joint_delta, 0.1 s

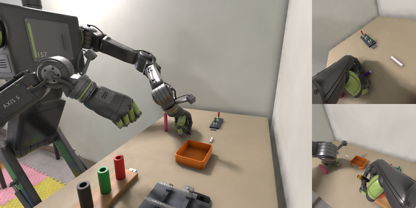R joints 25 25 -27 112 42 -72 43, 479 -56 905, -8 55 -83, 99 14 -1, 0, tips 17 35 106, 19 55 107, 6 45 63, -10 43 56, -22 41 51. L joints 64 22 -92 68 40 -92 142, 559 216 755, 16 -3 -99, -11 -99 1, 10, tips 18 -29 106, 18 -65 107, 6 -44 74, -10 -40 66, -21 -39 60. Torso joints 418. Base. Camera 786 -435 1087, -47 84 -27, 88 48 -4

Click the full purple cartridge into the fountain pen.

R501500500499500500500500t502516491i504484489m500499500r500500500l501499500 L499500500499501501499494t500495501i500504501m500500500r500500500l500500500 B500500500
